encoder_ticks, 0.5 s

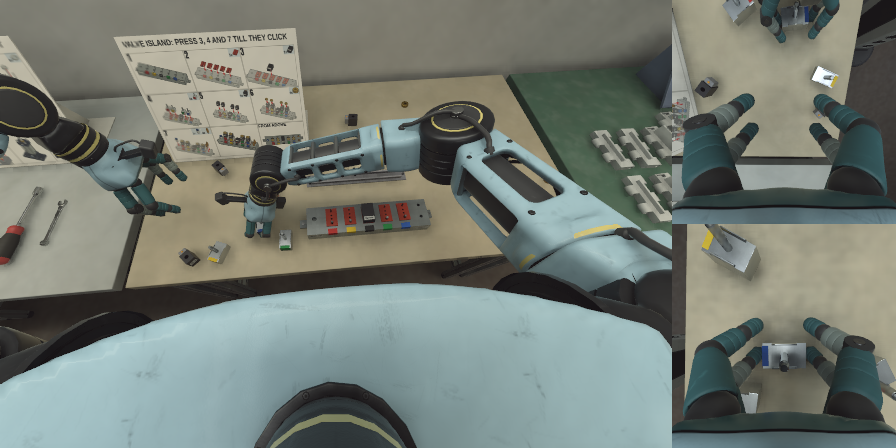R joints 76 -2 -103 82 -97 51 -101, 367 187 30, -5 42 -90, 99 11 0, 41, tips 19 -29 131, 19 28 131, -19 32 131, -19 -31 131. L joints 69 87 -68 120 100 -84 32, 388 320 164, 0 -22 -98, -100 0 0, 61, tips 19 38 131, 19 -38 131, -19 -38 131, -19 39 131. Torso joints 715. Base. Camera 112 -3 571, 39 -4 -92, -9 -100 0
2914,2026,870,2982,941,2624,895,41,19,-29,131,19,28,131,-19,32,131,-19,-31,131,2828,3034,1269,3410,3181,1097,2412,61,19,38,131,19,-38,131,-19,-38,131,-19,39,131,715,0,0,2048

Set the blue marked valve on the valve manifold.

2914,2026,871,2982,941,2624,895,40,19,-28,131,19,28,131,-19,27,131,-19,-27,131,2828,3034,1269,3410,3181,1097,2412,61,19,38,131,19,-39,131,-19,-38,131,-19,39,131,715,0,0,2048
